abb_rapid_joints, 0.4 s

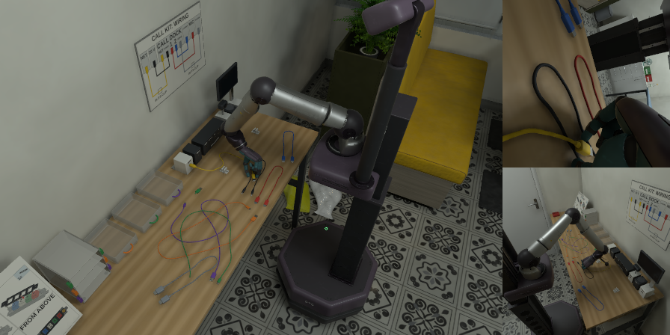R joints -22 68 -20 85 -147 -81 -45, 408 115 834, -18 46 -87, -94 -34 2, 13, tips 14 27 124, 16 66 125, 7 44 74, -10 40 66, -22 39 60. Torso joints 765. Base. Camera -140 1181 2112, 32 -62 -72, -88 -47 0
MoveAbsJ [-22.3,68.1,-20.4,84.6,-146.7,-80.9,-44.6], vmax, fine, tool0;
g_MoveTo 12.5;
Set_thumb [14.0,27.3,124.2];
Set_index [15.5,66.2,125.4];
Set_middle [6.5,43.6,74.1];
Set_ring [-10.2,39.9,65.9];
Set_little [-21.7,38.9,59.8];
Set_torso [765.2];
Set_base [0.0,0.0,0.0];

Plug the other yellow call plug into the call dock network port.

MoveAbsJ [-22.3,68.2,-20.3,84.5,-146.7,-80.9,-44.5], vmax, fine, tool0;
g_MoveTo 5.2;
Set_thumb [15.0,32.3,124.2];
Set_index [15.5,61.2,125.4];
Set_middle [6.5,43.5,73.9];
Set_ring [-10.3,39.8,65.8];
Set_little [-21.5,38.8,59.8];
Set_base [-0.1,0.1,0.0];
